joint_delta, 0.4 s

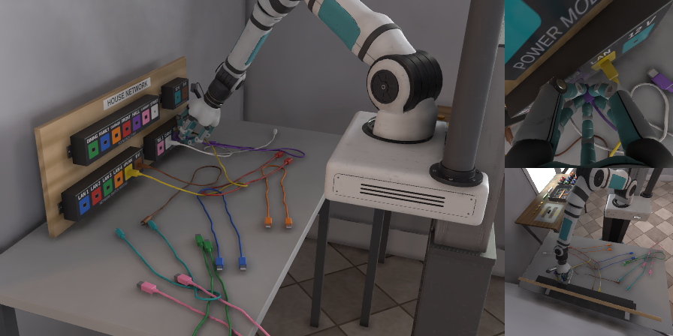R joints 33 55 87 65 19 88, 698 -320 65, 56 0 -83, -83 0 -56, 17, tips 0 -20 145, 13 -5 146, 9 12 145, -11 10 145, -12 -4 146. Torso joints 731. Base. Camera -9 1155 707, 29 -86 -41, -94 -33 3

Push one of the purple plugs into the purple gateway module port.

R493510470409509597505t500527481i461514463m477469467r525471466l539513462 B500500500
